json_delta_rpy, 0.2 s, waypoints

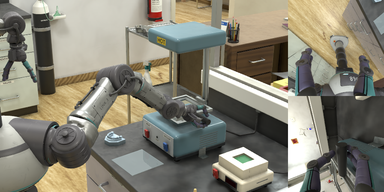R 487 -463 156, 64 -64 -43, -31 30 -90, 18, tips 0 -7 94, 8 23 99, -8 23 99. L 307 92 312, 0 0 -100, 0 -100 0, 83, tips 0 50 96, 8 -49 97, -8 -49 97. Camera -948 -613 806, 90 22 -37, 24 -97 -1

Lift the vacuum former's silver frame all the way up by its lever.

{"right": {"position": {"x": -0.6, "y": 1.3, "z": 50.8}, "rotation": {"roll": -0.3, "pitch": -0.3, "yaw": 0.0}, "grip": 0.00, "thumb": {"thumb_x": 0.0, "thumb_y": 23.9, "thumb_z": -20.5}, "index": {"index_x": 0.0, "index_y": -38.7, "index_z": -20.7}, "middle": {"middle_x": 0.0, "middle_y": -38.7, "middle_z": -20.7}}, "left": {"position": {"x": -1.2, "y": 1.0, "z": 0.2}, "rotation": {"roll": -0.1, "pitch": -0.1, "yaw": 0.0}}}
